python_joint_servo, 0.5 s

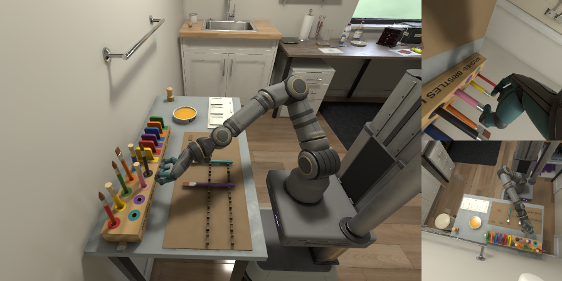R joints 72 48 91 118 5 -10 -134, 588 88 122, 96 -11 -27, 12 99 1, 13, tips 14 21 91, 15 57 92, 6 37 59. Torso joints 327. Base. Camera 424 461 577, 1 -75 -66, -100 -2 1
arm.servo_j([1.254, 0.831, 1.583, 2.065, 0.089, -0.180, -2.333])
arm.gripper.move(0.013)
arm.move_thumb(0.014, 0.021, 0.091)
arm.move_index(0.015, 0.057, 0.092)
arm.move_middle(0.006, 0.037, 0.059)
torso.move(0.327)
base.move(0.000, 0.000, 0.000)

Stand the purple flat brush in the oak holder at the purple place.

arm.servo_j([1.472, 0.469, 1.658, 1.998, 0.389, 0.352, -2.139])
arm.gripper.move(0.012)
arm.move_thumb(0.014, 0.022, 0.090)
arm.move_index(0.014, 0.057, 0.092)
arm.move_middle(0.006, 0.036, 0.063)
